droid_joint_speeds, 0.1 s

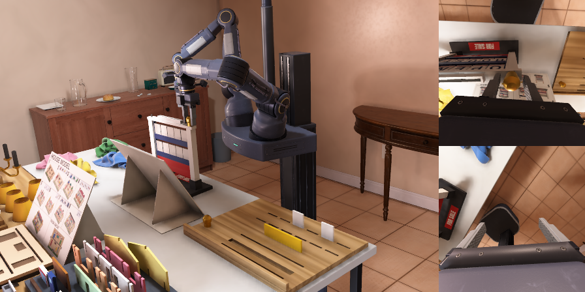R joints 4 -6 -30 120 -24 56 10, 269 -412 297, 0 0 -100, -52 -85 0, 110. L joints 26 51 80 109 120 -90 -91, 383 81 313, 0 0 -100, -25 97 0, 46. Torso joints 588. Base. Camera 865 1778 737, -32 -90 -29, -93 35 -7

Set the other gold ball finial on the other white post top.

[0.00, 0.00, 0.00, 0.00, 0.00, 0.00, 0.00, 0.00, -0.02, -0.06, 0.06, -0.06, 0.09, -0.07, -0.03, 0.58, 0.000, 0.000, 0.000, 0.00]
